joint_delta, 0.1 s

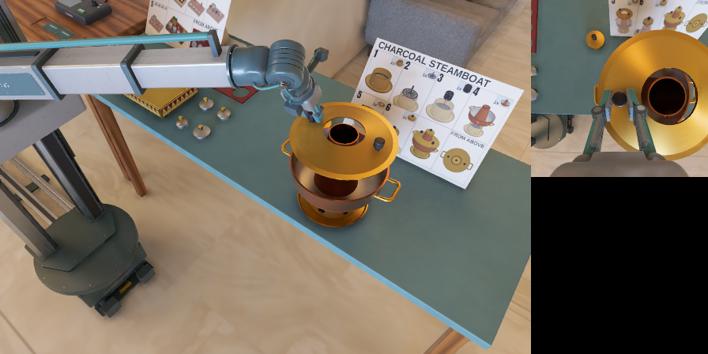R joints -25 100 196 192 26 -87 112, 804 468 291, -1 48 -88, 100 8 4, 23. Torso joints 660. Base. Camera 1180 -148 936, -41 48 -78, 78 63 -3

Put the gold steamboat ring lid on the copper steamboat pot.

R500472496496499531485477 B500500500
